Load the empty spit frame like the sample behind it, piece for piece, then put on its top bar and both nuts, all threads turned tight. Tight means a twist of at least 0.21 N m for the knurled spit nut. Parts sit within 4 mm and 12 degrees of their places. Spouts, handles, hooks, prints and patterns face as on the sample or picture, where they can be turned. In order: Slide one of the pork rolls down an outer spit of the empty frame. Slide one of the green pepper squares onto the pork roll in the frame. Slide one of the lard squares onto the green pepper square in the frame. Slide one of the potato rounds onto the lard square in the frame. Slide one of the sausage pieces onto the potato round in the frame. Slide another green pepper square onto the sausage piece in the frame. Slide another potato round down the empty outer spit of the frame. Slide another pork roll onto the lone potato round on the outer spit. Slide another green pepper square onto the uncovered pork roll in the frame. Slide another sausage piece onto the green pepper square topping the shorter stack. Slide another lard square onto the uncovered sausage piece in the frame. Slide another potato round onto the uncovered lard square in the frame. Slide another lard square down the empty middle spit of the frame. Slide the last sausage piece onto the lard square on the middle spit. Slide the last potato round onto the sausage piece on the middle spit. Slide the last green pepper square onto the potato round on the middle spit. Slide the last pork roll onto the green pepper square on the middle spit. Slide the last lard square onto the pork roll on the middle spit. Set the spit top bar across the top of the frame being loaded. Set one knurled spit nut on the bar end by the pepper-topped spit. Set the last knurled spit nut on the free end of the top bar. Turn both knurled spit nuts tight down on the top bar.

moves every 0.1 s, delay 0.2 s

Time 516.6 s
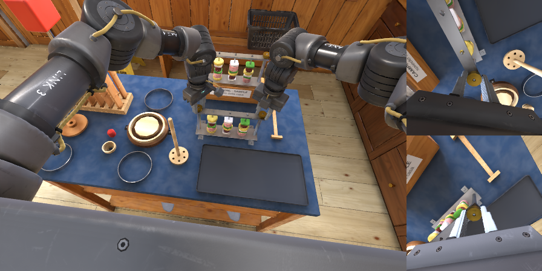C558 R559654368499600500563500422031e589562321 L496654377500600500415500447031e456554340 E507558

R501500500500558500500e500499501 L500499501500558500500e500501501
R501500500500558499500e500500500 L500499501500558500500e502500499
R502500500500558500500e500499500 L500499501500557500500e500500501
R501500500500557500500e501500499 L501499501501557500500e500501501
R501500499500557500500e501500500 L501499501501557500500
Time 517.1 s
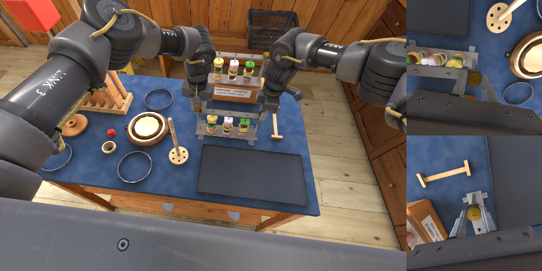C558 R559654368500600500465500406031e589561321 L496654377500600500411500546031e456554340 E507558

R501500499500557500500e499499501 L501499501500557500500e500500501
R501500499500558500500e500500501 L501499501500558500500
R501500499500558500500e500502499 L501499501500558500500e499501501
R501500499499558500500 L501499501500558500500e500502499
R501500499499546500500 L501499501500545499500
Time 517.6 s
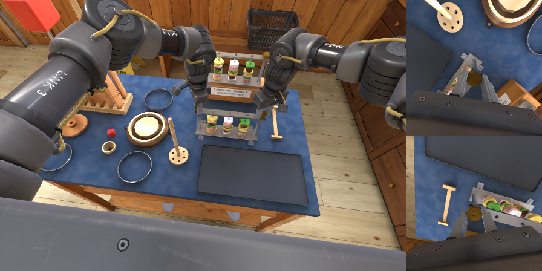C558 R559654368500600500402500482031e589562321 L496654377500600500494500600031e457554340 E507558

R500500499500523500500 L501499501500523500500
L501499501500507500500
hold
hold
R500500499500500500510 L501499500500499500510
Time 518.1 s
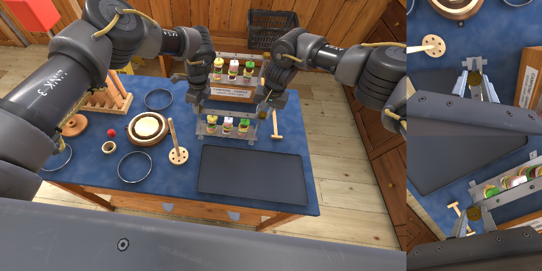C558 R559654368500600500406500533031e590564320 L496654377500600500545500589031e457553340 E507558

R500500499500500500509 L501499500500499500509
hold
L500500500
R500500500500496500500 L500500500500496500500
R500500500500476500500 L500500500500477500500
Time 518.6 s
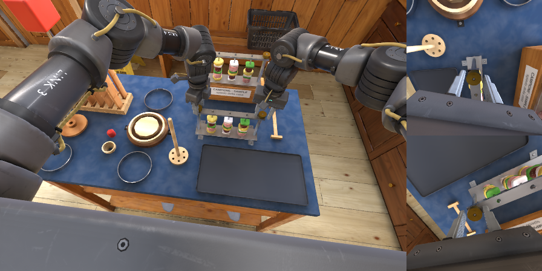C558 R559654368500600500406500534040e589564320 L496654377500600500544500590040e456553340 E507558

R499500500500455500500 L500500500500456500500
R499499500500444500500e496487504 L500501500500444500500
R499499500500442500500 L499501500500442500500
R500499499500443500500 L499500500500443500500
R500500499500442500500e496485502 L499499499501442500500
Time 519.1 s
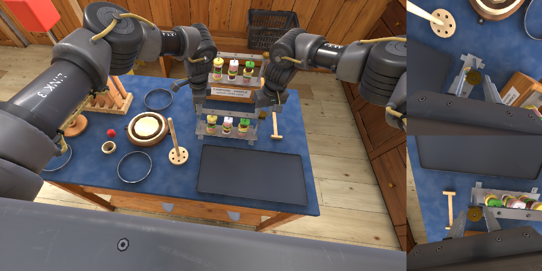C558 R559654368500600500408500462040e589559321 L496654377500600500474500596040e455558340 E507558

R501500500500442500500 L500499499500442500500
R500499500500443500500 L500500499500443500500e499506500
R500499500500443500500 L500501500500443500500e502501501
R500500500500443500500e497494501 L501500500500442500500e501499500
R500500500500443500500e499499500 L500499500500442500500e500500500
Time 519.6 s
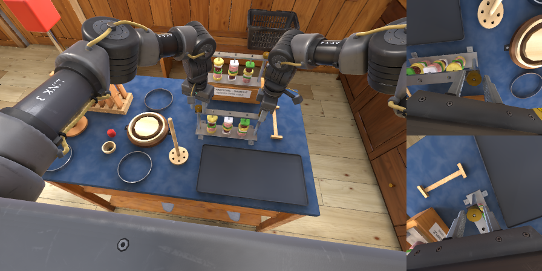C558 R559654368500600500486500401040e586552322 L496654377500600500403500526040e454562340 E507558

R500500499500442500500e501502500 L500500499500442500500e500501501
R500499500500442500500e501501500 L500500500500443500500e502500501
R500500500500442500500 L500500500500443500500e501500500
R500500500500442500500e499499500 L500500500500442500500e501501500
R500500500500442500500e501502500 L500500499500442500500e500501500
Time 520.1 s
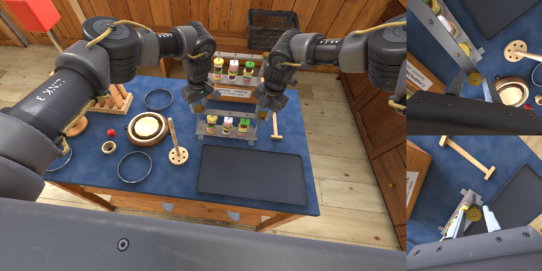C558 R559654368500600500578500438040e585552322 L496654377500600500428500430040e454563340 E507558

R500500500500443500500e502502500 L500500500500443500500e501500500
R500500500500442500500e501499500 L500499500500442500500e502499501
R500499500500442500500e500498500 L500499500500442500500e499500499
R500500499500443500500e501500500 L500499499500442500500e500501500
R500500499500443500500e501500500 L500500499500442500500e499500499
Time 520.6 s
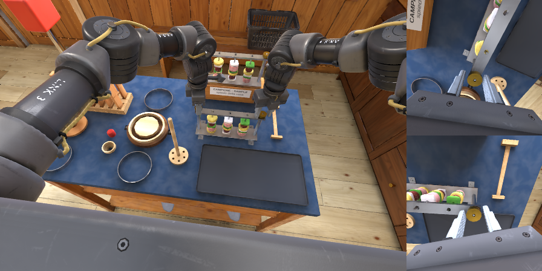C558 R559654368500600500593500536040e585552322 L496654377500600500524500403040e454563340 E507558

R500500500500442500500e500499500 L500500500500442500500e501499500
R500500500500442500500e499499500 L500500500500442500500e500500500
R500500500500443500500e500500500 L500500500500443500500e501501500
R500499500500442500500e502502499 L500500500500442500500
R500499500499445500500 L500500500500446500500
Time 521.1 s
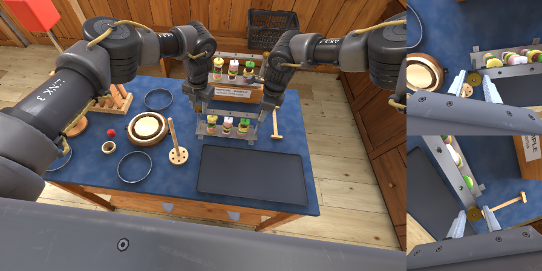C558 R559654368500600500517500598040e586552322 L496654377500600500596500471040e454563340 E507558

R500500500499465500500 L499500500500465500500
R500500500500487500500 L499500500
hold
R500500499500500500476 L500499499500500500476
R500499500
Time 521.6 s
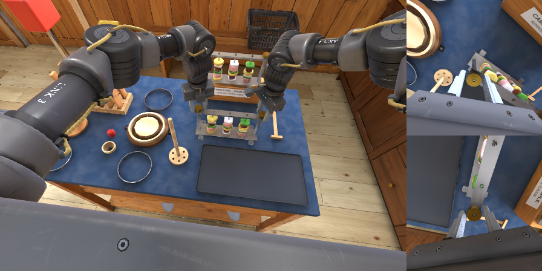C558 R559654368500600500466500594040e585551322 L496654377500600500597500523040e454566339 E507558

L500500500
hold
R500500500500504500500 L501500500500504500500
R500500500500523500500 L501500500500523500500
R500500500500544500500 L501500500500544500500
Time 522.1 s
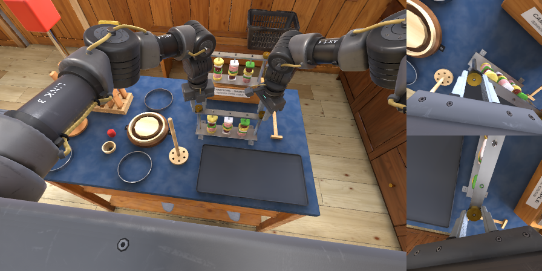C558 R559654368500600500471500596031e585551323 L496654377500600500598500518031e454566339 E507558

R500500500500555500500 L501500500500556500500e502487501
R500500500500557500500 L501500500500558499500
R500500500500558500500 L500500500500558500500
R500500500500558500500 L500500500500557500500
R500500500500558500500 L500500501500558500500e504485500
